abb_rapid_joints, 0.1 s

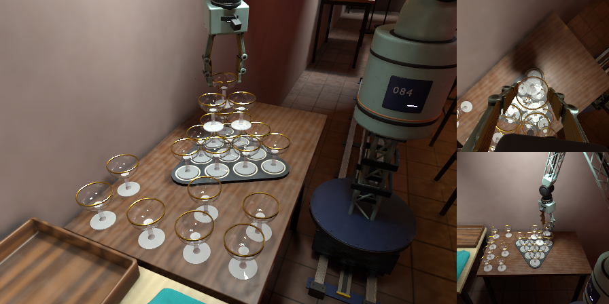R joints 59 41 121 -22 18 102, 331 -584 246, -9 -8 -99, -64 77 0, 87. Torso joints 244. Base. Camera 1268 -163 647, -75 -33 -57, -40 92 0
MoveAbsJ [59.2,40.8,120.9,-22.3,18.5,102.2], vmax, fine, tool0;
g_MoveTo 87.5;
Set_torso [243.8];
Set_base [0.0,0.0,0.0];

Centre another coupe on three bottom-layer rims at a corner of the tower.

MoveAbsJ [58.6,41.2,120.9,-22.7,18.2,103.2], vmax, fine, tool0;
g_MoveTo 77.8;
Set_base [-0.1,0.0,0.0];
